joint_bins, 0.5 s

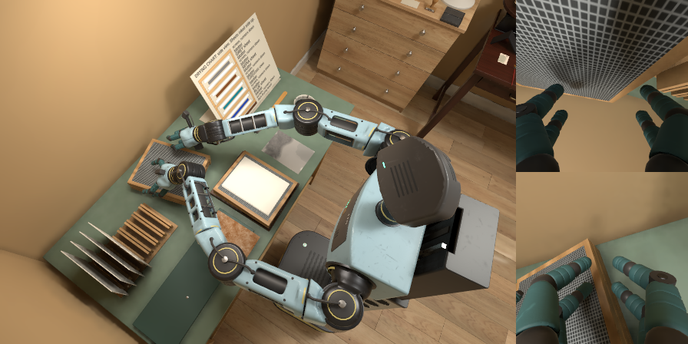R joints 85 8 -102 43 -122 34 -12, 777 -62 900, 78 15 -61, -14 -91 -39, 24, tips 18 -20 131, 19 20 131, -19 20 131, -19 -20 131. L joints 80 12 -89 54 39 -59 -11, 747 110 900, 73 13 -67, -30 94 -15, 90, tips 18 53 131, 19 -53 131, -19 -53 131, -19 53 131. Torso joints 643. Base. Camera 248 358 1853, 18 -42 -89, -89 -46 4

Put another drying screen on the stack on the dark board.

126 120 128 122 125 129 132 55 128 128 128 128 128 128 128 128 128 128 128 128 127 118 129 116 127 130 127 205 128 128 128 128 128 128 128 128 128 128 128 128 128 128 128 128
